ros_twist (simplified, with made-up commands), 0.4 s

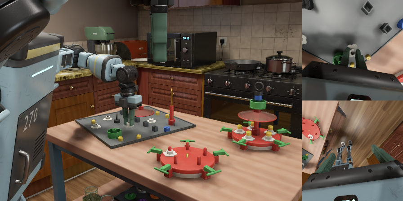R 422 -266 425, 0 0 -100, 0 -100 0, 110. L 323 427 61, 0 0 -100, 83 -55 0, 19. Base. Camera 399 -795 473, 2 97 -25, 100 -2 -2

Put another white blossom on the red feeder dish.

right_twist: {linear: {x: 0.000, y: 0.000, z: 0.000}, angular: {x: 0.00, y: 0.00, z: 0.00}}
right_gripper: {position: 0.110}
left_twist: {linear: {x: 0.098, y: -0.206, z: 0.024}, angular: {x: 0.01, y: 0.01, z: -0.03}}
left_gripper: {position: 0.018}
cmd_vel: {linear: {x: 0.000, y: 0.000}, angular: {z: 0.000}}
